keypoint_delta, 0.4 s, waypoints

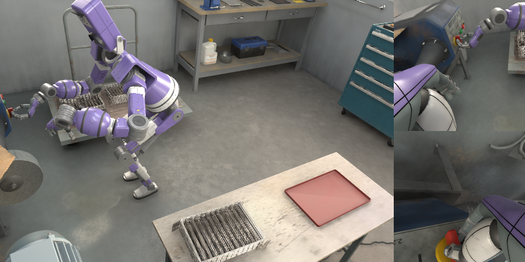R -922 1055 1429, -91 -4 -40, 24 74 -63, 6, tips 25 38 124, 17 63 125, 5 53 122, -12 51 120. L -530 943 1138, 10 97 24, 92 0 -40, 87, tips 15 4 125, 21 -98 126, 4 -98 125, -12 -98 122. Base. Camera 1738, 6 60 80, 100 -10 0

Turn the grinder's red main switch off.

R501499499499507499497498505t489529485i503478492m500495497r500500500 L502500500501502499492499501t500501500i500498500m500500500r500500500 B500500500
